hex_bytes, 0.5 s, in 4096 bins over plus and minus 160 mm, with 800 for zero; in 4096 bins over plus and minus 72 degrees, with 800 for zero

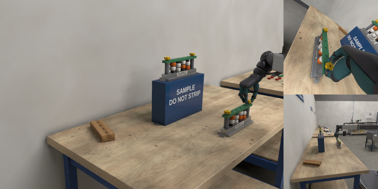R 542 406 1339, 1 100 0, -96 1 -27, 22, tips 15 29 122, 24 65 123, 6 67 122, -8 31 77, -18 32 69. Base. Camera 526, 0 27 96, 100 0 0

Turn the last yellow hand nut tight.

80180B7FE7F6802D52EEE8098617DB7FE7C97F97F87C97F18037F07C680C7F27BC800800800
